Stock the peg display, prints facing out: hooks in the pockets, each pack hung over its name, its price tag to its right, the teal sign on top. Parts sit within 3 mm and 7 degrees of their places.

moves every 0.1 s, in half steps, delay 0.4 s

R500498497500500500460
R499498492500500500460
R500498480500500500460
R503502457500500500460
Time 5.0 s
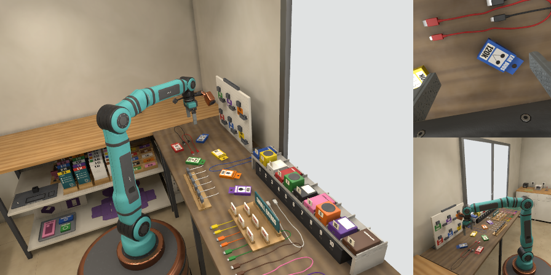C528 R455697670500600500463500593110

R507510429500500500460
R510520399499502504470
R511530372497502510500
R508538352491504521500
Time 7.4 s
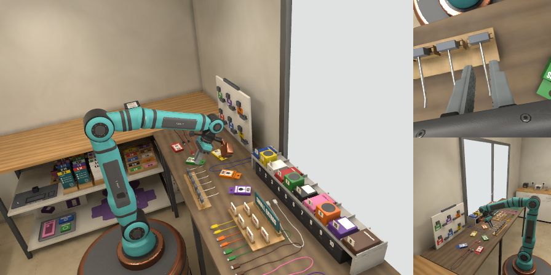C528 R460717583451586485470500595019

R487538497
R485550496
R485548496
R488540496
R492522497
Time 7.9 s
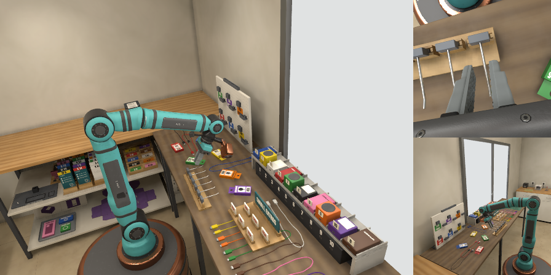C528 R460719583451586485470500595019

R494510498
hold
hold
hold
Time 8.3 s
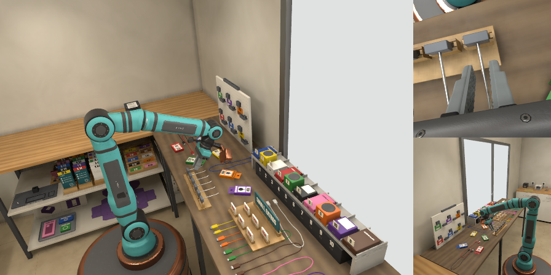C528 R458726583450586485470500595019

hold
hold
hold
R498496499
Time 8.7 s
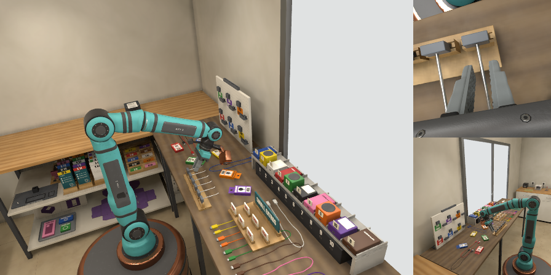C528 R457728583451586485470500595019

hold
hold
hold
R498498499500500500481
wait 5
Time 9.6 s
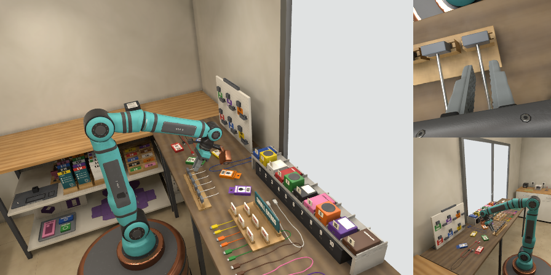C528 R457728583451586485470500595013

R497486500
R497472500
R498452499
R500440500
R505442506
R511452516500496500500
R524464531500484500500
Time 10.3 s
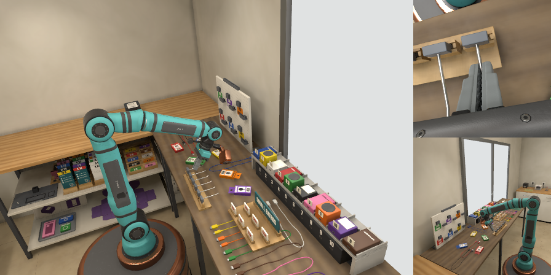C528 R457726583451586485470500595003

R539470545500468500500
R549474551500448500500
R552476553500432500500
R550478549500422500500
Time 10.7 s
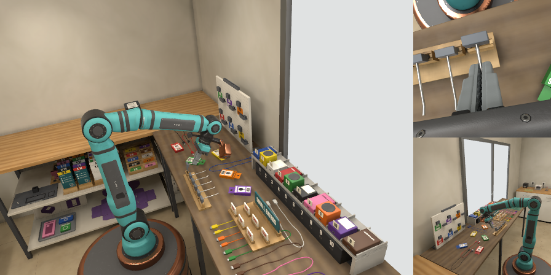C528 R458718583451586485470500595003

R549480545500416500500
R547480544500414500500
R548480542501412498500
R548482542501412498500
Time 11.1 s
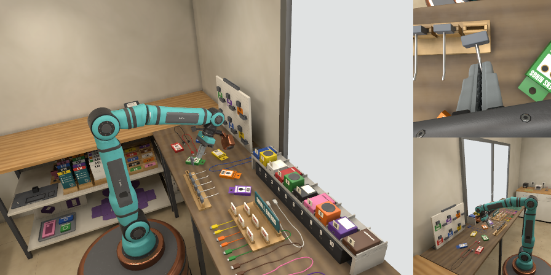C528 R465714591456586474448500586003

R548480542501412498500
R549482545500412500500
R549480548500414500500
R550480549500414500500
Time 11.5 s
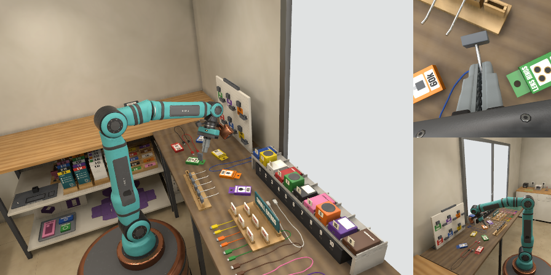C528 R473711598473586456415500553003

R549480551501412498500
R549480551501412498500
R548480552503412500500
R548480552502412501500
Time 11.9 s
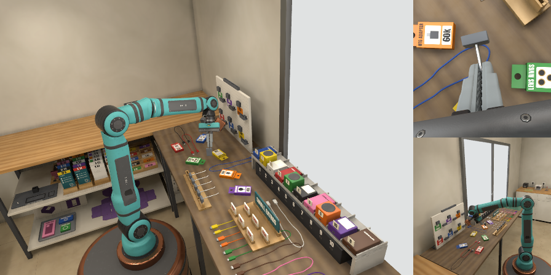C528 R481708605496586449400499506003

R547480554500412500500
R546480556501412498500
R543480556501412498500
R543480556503412500500
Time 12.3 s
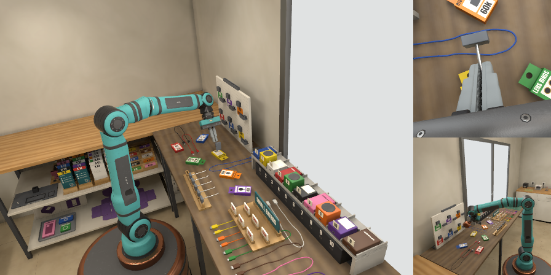C528 R489705614520586454409500459003

R542480557500412500500
R542480557500412500500
R542478560500412500500
R542478563503414500500
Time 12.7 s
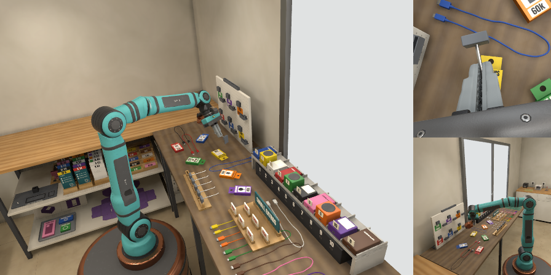C528 R497703623539587469439499421003

R544476567503416500500
R546476568501428498500
R546478568501442498500
R542482557501462498500
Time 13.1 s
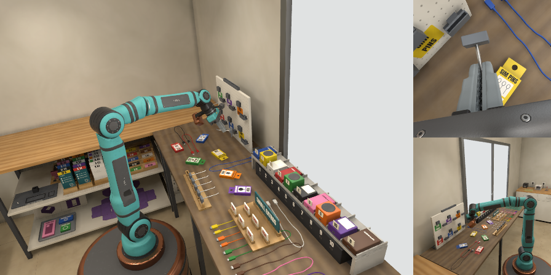C528 R504700632549587491483499401003

R531490542501478498500
R520494523
hold
hold
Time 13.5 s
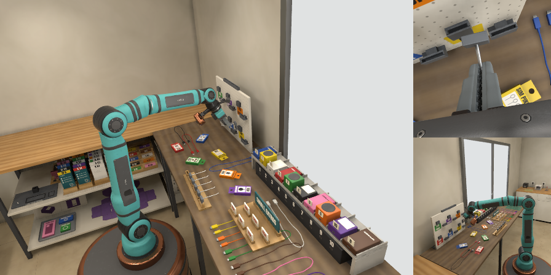C528 R511697643548587512525500403003

hold
hold
R503504500502500501500
R507510501
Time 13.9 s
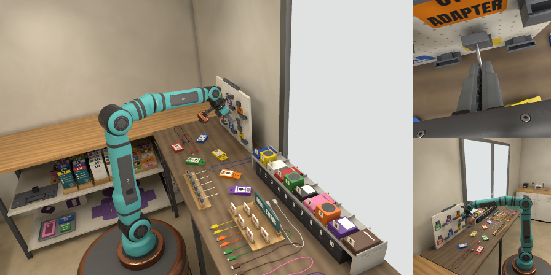C528 R515695649547587517534500406003

R509518502502498501500
R507524501
R503528500
R500530497
R500530497
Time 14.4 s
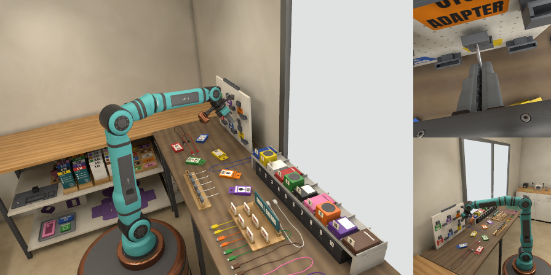C528 R516697649546587517534501406003

R501528498
hold
R498508499
hold
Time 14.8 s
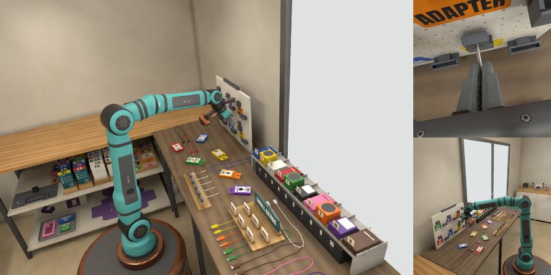C528 R517701649546587518535501406003

hold
R500500500500500500514
hold
hold
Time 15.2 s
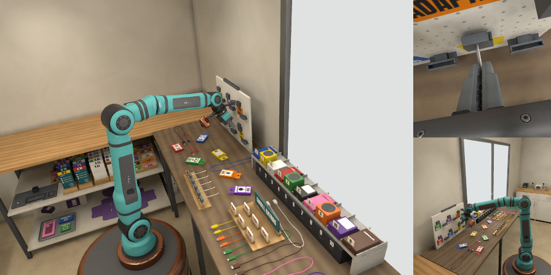C528 R517704649546587518535501406003

hold
hold
R498496496
hold
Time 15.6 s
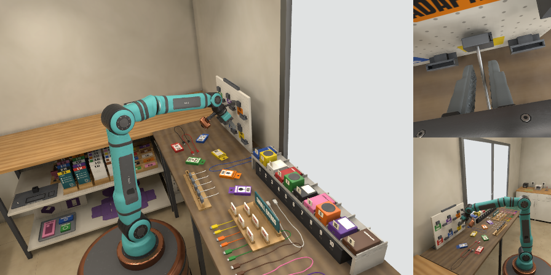C528 R517705650546587518535501406017

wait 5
R492484497502500501503
R486472492
R476454482502502501500
R470446470500508500500
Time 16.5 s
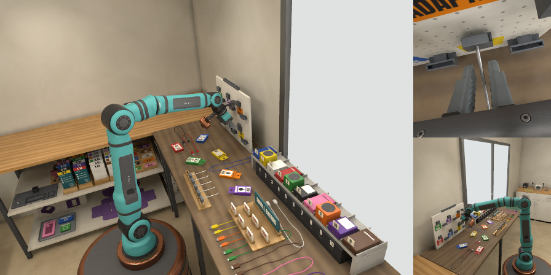C528 R517704649546587518535501406017

R466442449500524500500
R461446429500540500500
R461456417500560500500
R462468412498574499500
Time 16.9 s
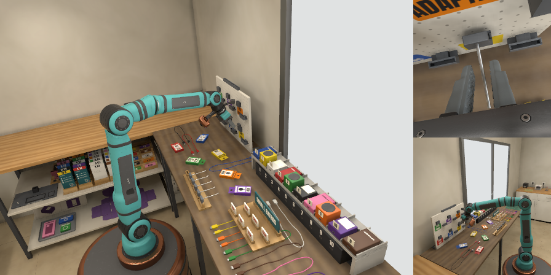C528 R515701649546587519535502406020

R464480416498584499500
R464488419498586499500
R462492422498588499500
R460496424498588499500
